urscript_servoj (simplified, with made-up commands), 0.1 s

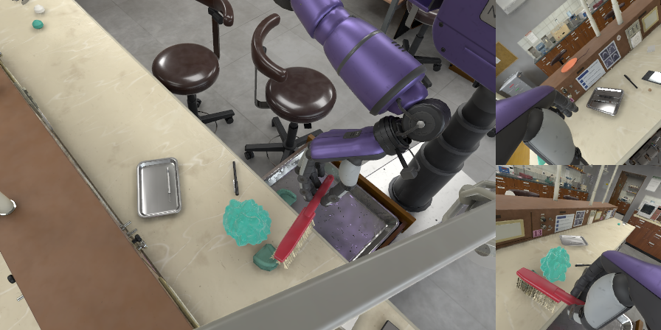R joints 103 12 -102 109 66 -106 163, 709 -39 111, 26 17 -95, 48 -88 -3, 17, tips 26 59 217, 36 103 219, 7 101 219, -22 97 213, -48 100 192. L joints 18 72 13 108 70 -84 13, 674 738 216, 0 1 -100, -100 0 0, 168, tips 26 19 216, 37 -183 218, 7 -183 219, -22 -184 213, -49 -181 180. Torso joints 388. Camera 1129 217 945, -32 -44 -84, -83 55 2
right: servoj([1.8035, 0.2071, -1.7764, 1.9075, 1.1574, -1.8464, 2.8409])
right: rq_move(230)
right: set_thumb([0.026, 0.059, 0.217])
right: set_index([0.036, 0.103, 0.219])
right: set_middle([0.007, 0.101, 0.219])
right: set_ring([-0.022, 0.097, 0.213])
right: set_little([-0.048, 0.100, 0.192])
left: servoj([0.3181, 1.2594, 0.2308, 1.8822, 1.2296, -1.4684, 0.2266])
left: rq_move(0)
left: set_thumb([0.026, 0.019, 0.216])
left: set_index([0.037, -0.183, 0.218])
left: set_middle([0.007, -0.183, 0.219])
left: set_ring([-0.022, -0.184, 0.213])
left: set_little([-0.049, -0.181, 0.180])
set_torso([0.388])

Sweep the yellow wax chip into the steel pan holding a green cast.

right: servoj([1.8209, 0.2111, -1.8010, 1.8312, 1.0807, -1.7226, 2.6558])
right: rq_move(252)
right: set_thumb([0.026, 0.081, 0.210])
right: set_index([0.035, 0.088, 0.214])
right: set_middle([0.007, 0.095, 0.216])
right: set_ring([-0.021, 0.095, 0.211])
left: servoj([0.3150, 1.2590, 0.2338, 1.8812, 1.2316, -1.4706, 0.2258])
set_torso([0.389])
